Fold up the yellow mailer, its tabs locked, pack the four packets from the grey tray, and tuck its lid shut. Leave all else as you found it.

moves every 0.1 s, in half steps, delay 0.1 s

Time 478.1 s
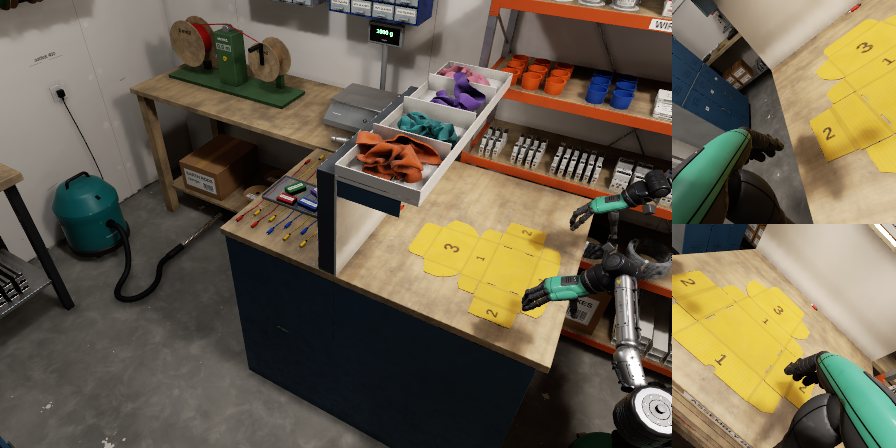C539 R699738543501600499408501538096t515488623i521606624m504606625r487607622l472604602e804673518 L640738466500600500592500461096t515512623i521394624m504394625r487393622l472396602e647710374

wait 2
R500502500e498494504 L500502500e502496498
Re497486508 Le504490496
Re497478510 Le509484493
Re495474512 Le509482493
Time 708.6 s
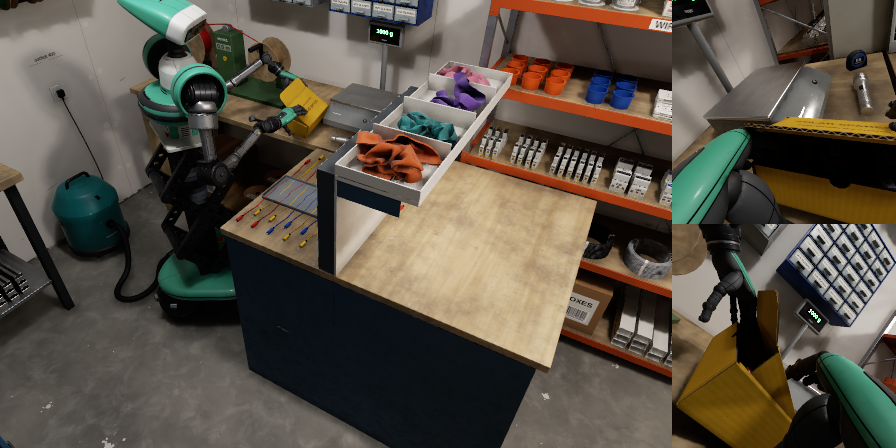C539 R452758757545571554545430555096t515487623i521597626m504607625r487607621l473601604e383753642 L450749804515593468402511487075t515502624i521404625m505421627r486394619l472403606e348742794

Ri501496501
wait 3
Ri501496500 Lm494453491
Ri501497500
Ri502498500 Lr509541499
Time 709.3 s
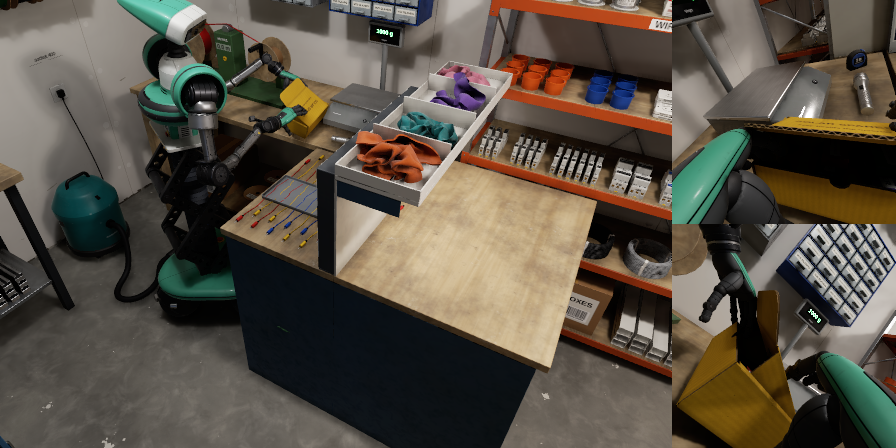C539 R452758757545571554545430555096t515487623i521598626m504607625r487607621l473601604e383753642 L451749804515593468402511487075t515502624i521404625m505421627r486394619l472403606e348742794

Ri501496501
Ri501497501
Ri501496501 Lm493453491
Li500500501r510541499
hold
Ri502495501
hold
Li500500499
Ri501495501 Lm492453491
Ri501494501
hold
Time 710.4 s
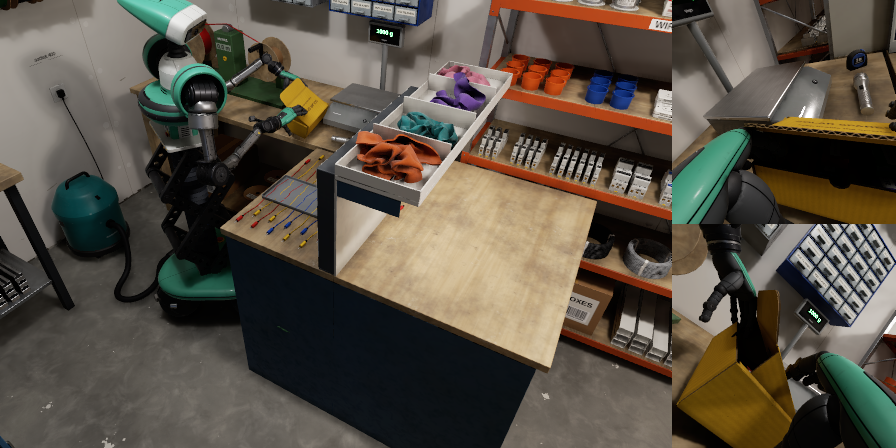C539 R452758757545571554545430555096t515487623i521597626m504607625r487607621l473602604e383753642 L451749804515593468402511487075t515502624i521404625m505421627r486394619l472403606e348742794

hold
hold
Lm492454491r511541499
hold
hold
hold
hold
hold
Lm491454491
hold
hold
Li501501500
hold
hold
hold
Li499499500
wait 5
Li500500501
hold
hold
Li500501500
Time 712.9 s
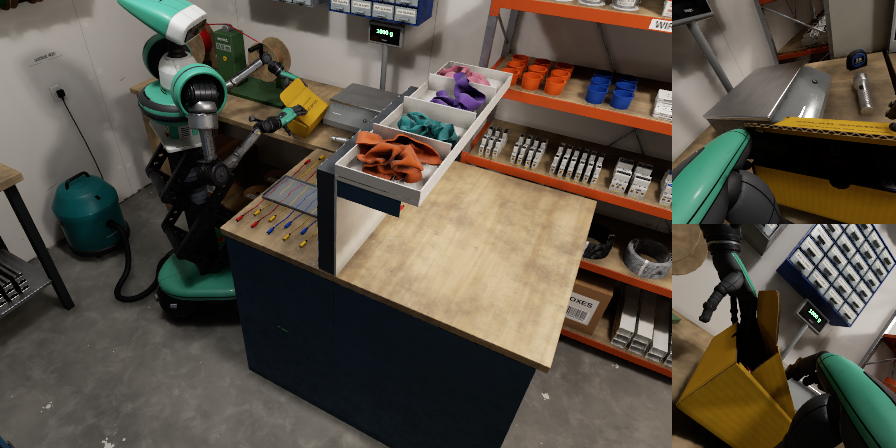C539 R452758757545571554545430555096t515487623i521597626m504607625r487607621l473602604e383753642 L451749804515593468402511487075t515502624i521405626m504421627r486394619l472403606e348742794

hold
hold
Li500500499
hold
hold
hold
hold
Li501499500
hold
Ri500494501
hold
hold
hold
Li499500500
hold
Ri501494501
hold
hold
Ri502494501
hold
Li500500501
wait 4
Li501501499
hold
hold
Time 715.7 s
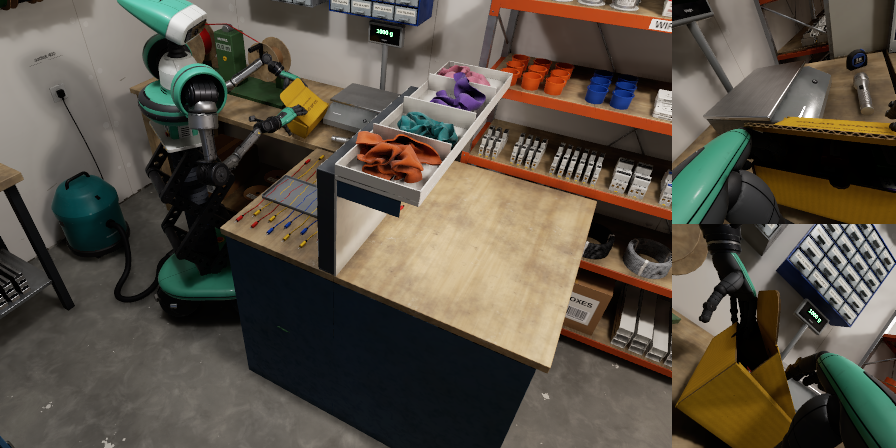C539 R452758757545571554545430555096t515487623i521597626m504607625r487607621l473602604e383753642 L451749804515593468402511487075t515502624i521405626m504421627r486394619l472403606e348742794

hold
hold
Li500499500
Ri501495501
Li499499500
hold
Ri500494501
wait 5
Li501501501
hold
Ri501494501
hold
hold
hold
Li499500499
Ri502495501
hold
hold
Li500499500
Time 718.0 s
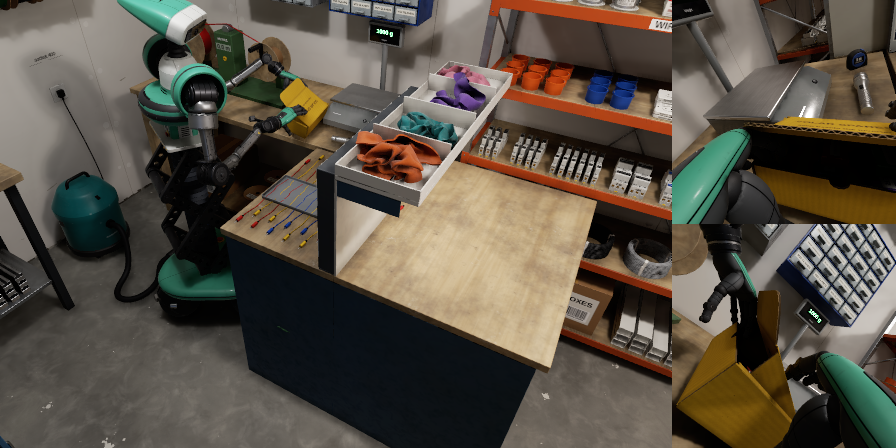C539 R452758757545571554545430555096t515487623i521597626m504607625r487607621l473602603e383753642 L451749804515593468402511487075t515502624i521404625m504421627r486394619l472403606e348742794

hold
hold
hold
hold
Li501500500
hold
hold
Ri501494501
hold
hold
hold
Ri500495501 Li499500500
hold
hold
hold
Li500501501
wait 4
Ri501494501 Li501500499
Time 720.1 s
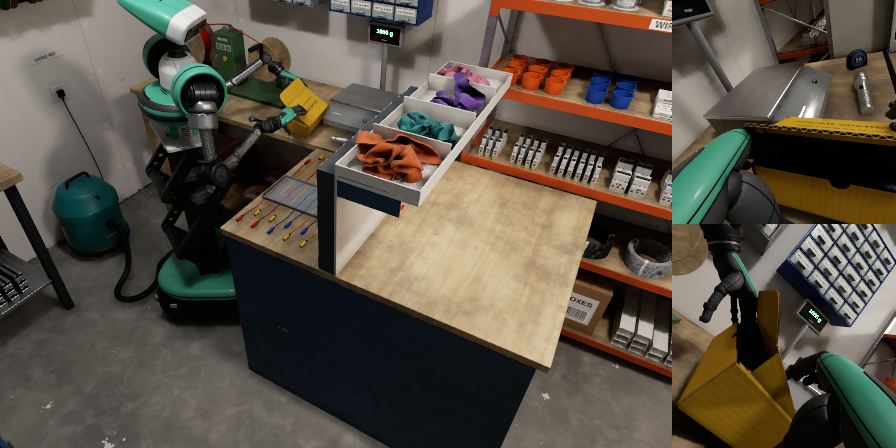C539 R452758757545571554545430555096t515487623i520597626m504607625r487607621l473602603e383753642 L451749804515593468402511487075t515502624i521405626m504421627r486394619l472403606e348742794

hold
hold
Li500499500
Ri502494501
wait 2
R508508499498496502500 L510520483495506508500i499500500
R510508499496492500500 L506524483493502505500
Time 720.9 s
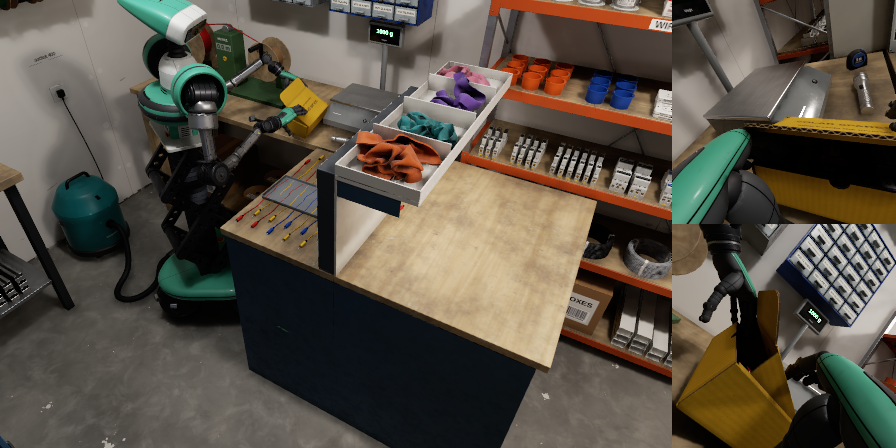C539 R452758757544571554545430555096t515487623i521597626m504607625r487607621l473602603e384753642 L450749804515593468402511486075t515502624i521404625m504421627r486394619l472403606e348742794

R516508498492486495500 L502530480490496503500
R521508496489482493500 L496536479488490501500
R523508496487480493500 L490538481486486498500
R522508498485478492500 L486536482486484497500m492455490
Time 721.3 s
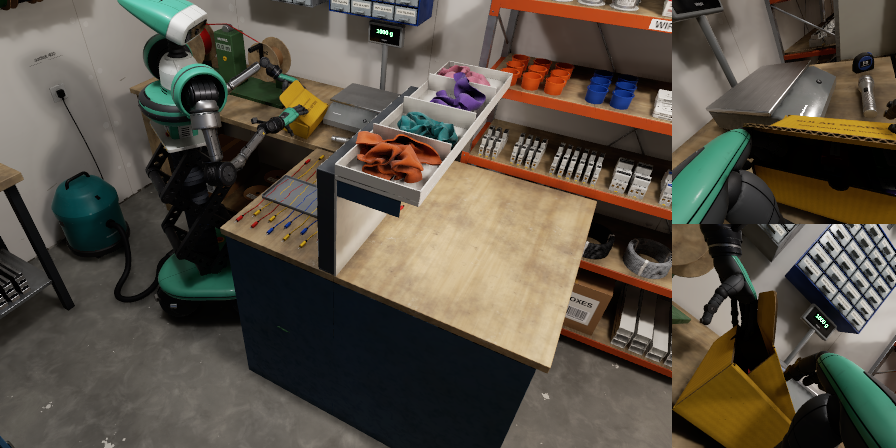C539 R455759756542572555536431563096t515487623i521595626m504607625r487607621l473602603e397748636 L449753803521591463404513477076t515502624i520404625m504419628r486392619l472403606e342747789

R520508500485476490500i500497501 L482534484487482493500m492456489
R518510500487476491500 L480530484489480491500i501500500r511543500e449522472
R516508500487476489500 L476530483489480491500m491458489r510543500e442518480
R516506500487476489500 L476528483489478491500m489459489r509544499e445516472
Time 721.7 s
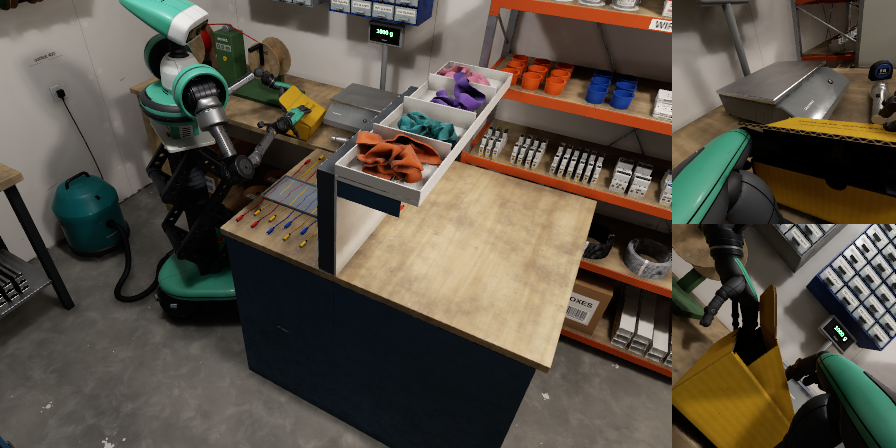C539 R459760756539574555522434572096t515487623i521595627m504607625r487607621l473602603e411740631 L446759800531586460408516464078t515502624i521404625m506415628r488390619l472403606e335751784

R516506500489476489500i500497501 L478528484491478491500m489460489
R518506500493478491500 L480524484493480493500m489461489r508545500e457512465
R516504500496482496500i500499500 L486514484494484497500m488462489r508545501e468508480
R512502499498488498500i501500499 L491506489496486500500i499500500m488464489r508545501e481504490
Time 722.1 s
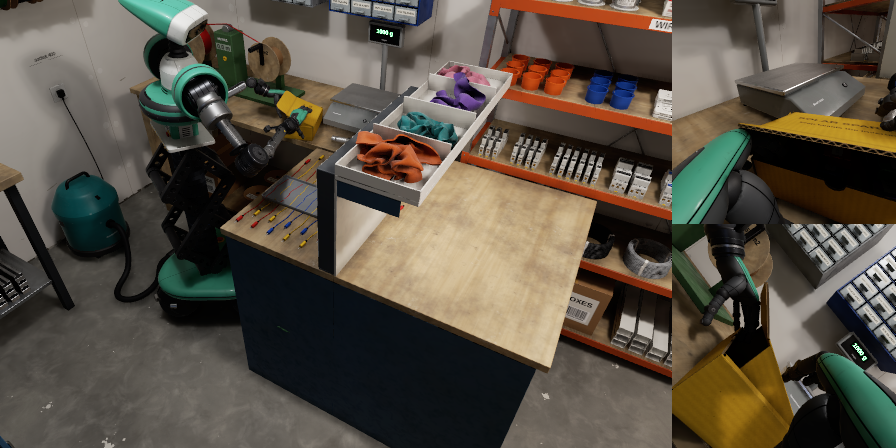C539 R462761756535574557504438579096t515488623i521594627m504607625r487607621l473602603e425728629 L442764797544581461417521449080t515502624i521404625m507412627r489387618l472403606e323754777

R508502499498494500500i501501499 L497502494m487465490
Ri500500501 L498502498r507545502
R500500500i500498501 Lm486465490
Ri500499500
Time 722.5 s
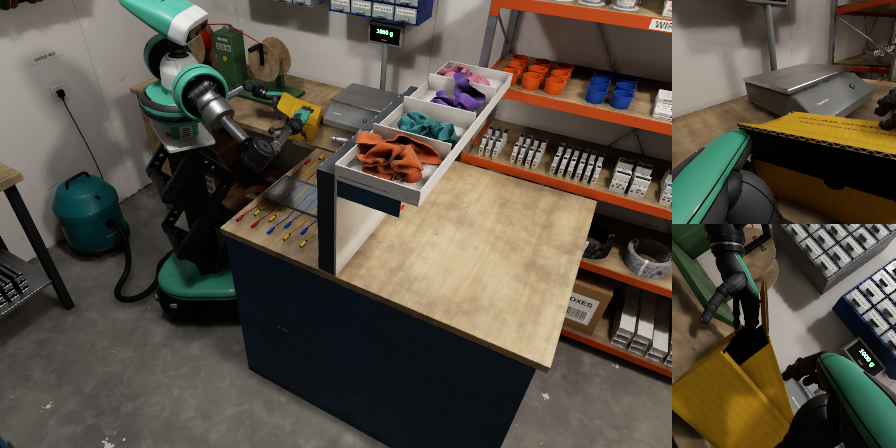C539 R464761755533575558499439579096t515488623i521596627m504607625r487607621l473602603e430723629 L441764795547580464420521444080t515502624i521404625m507411627r489386617l472403606e321755775

Ri500501499 Lm485465490
Ri500505498 Lm484465490
R504502504500494500500i500508497 L496502500498494502500r507545502e496500498
R511502509500486500500i500509497 L492502497498486502500m483465490e487500495
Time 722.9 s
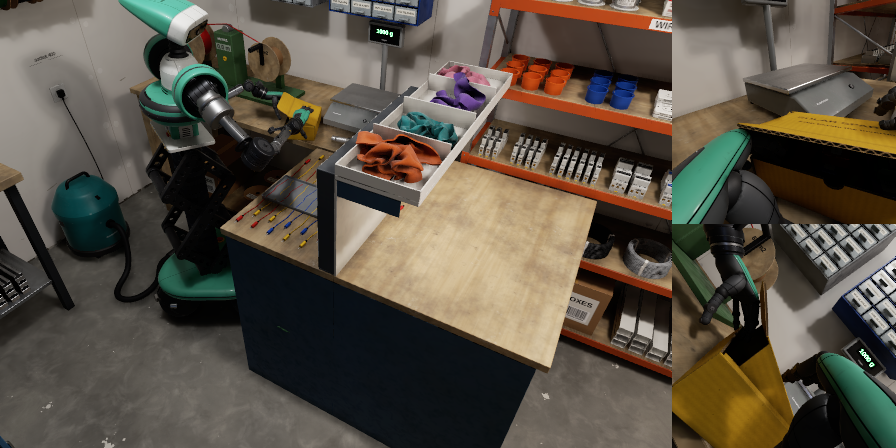C539 R463761756532575558499439579096t515488623i520595627m504607625r487607621l473603603e431722629 L441764795547581464420522444080t515502624i521404625m506411626r488386617l472403606e320755775

R519500510500480500500i501510497 L491502491498480502500i501500500m482465490r507545502e483500490
R523498507500478500500i501509497 L490502483498478502500m482465490e484502482
R526500503500476500500 L490502477498476502500m482465490r507545502e487504472
R526500503498474502500i500504499 L491502473498474502500m482465490e492506465
